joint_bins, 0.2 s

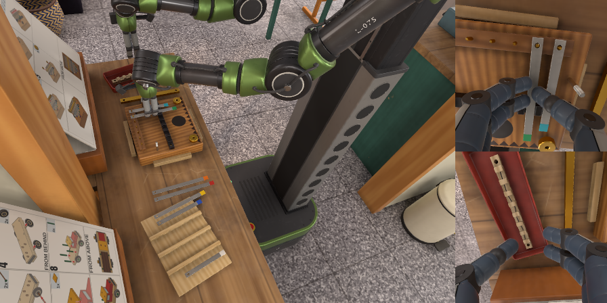R joints 7 10 91 -40 -94 -103, 527 -345 147, 0 0 -100, -1 100 0, 28, tips 0 -23 145, 12 22 147, -12 22 147. L joints -32 24 59 37 -63 112, 523 -130 72, 0 0 -100, 2 -100 0, 0, tips 0 9 145, 12 -7 146, -12 -8 146. Torso joints 814. Base. Camera 618 556 808, -30 -51 -81, -92 36 12

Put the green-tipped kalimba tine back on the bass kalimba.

128 128 128 128 128 128 57 128 128 128 128 128 128 128 128 128 128 128 129 128 128 128 11 128 128 128 128 128 128 128 128 128 128 128 128 128
